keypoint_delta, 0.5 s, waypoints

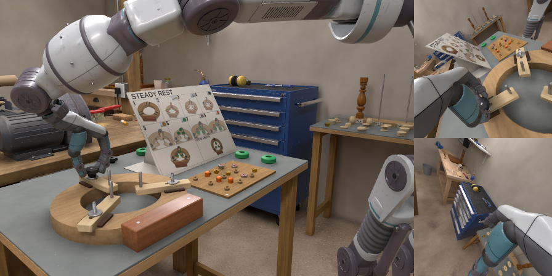R 532 -200 1517, 0 100 0, -5 0 100, 119, tips 21 -14 152, 30 130 154, 6 130 155. L -315 292 839, -1 100 2, -61 1 -79, 30, tips 19 -31 153, 34 -80 155, 9 -82 155. Base. Camera 373, 0 24 97, 100 0 0

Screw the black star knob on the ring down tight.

R500500499 L496500500498499540506500451t503478494i498513496m499515494 B500500500
